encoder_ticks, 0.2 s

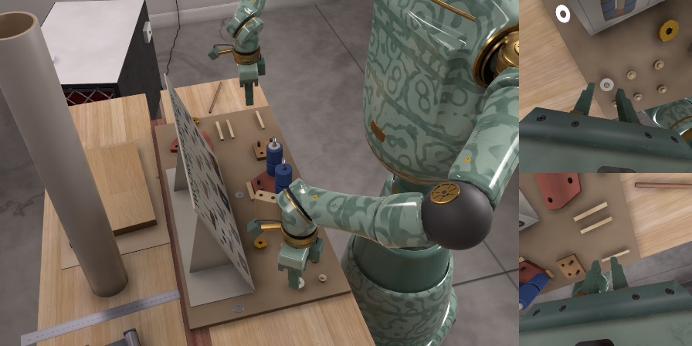R joints 89 69 -114 121 -128 80 -133, 349 -323 113, 0 0 -100, -25 -97 0, 20. L joints 85 41 -115 100 97 -73 44, 426 214 59, 1 0 -100, -65 -76 -1, 39. Torso joints 442. Base. Camera 679 791 959, -21 -68 -70, -94 33 -3
3065,2830,754,3420,586,2961,534,20,3010,2513,744,3186,3149,1221,2550,39,442,0,0,2048

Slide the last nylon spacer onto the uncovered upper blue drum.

3065,2830,754,3420,586,2961,534,20,2990,2504,743,3171,3131,1236,2548,39,442,0,0,2048
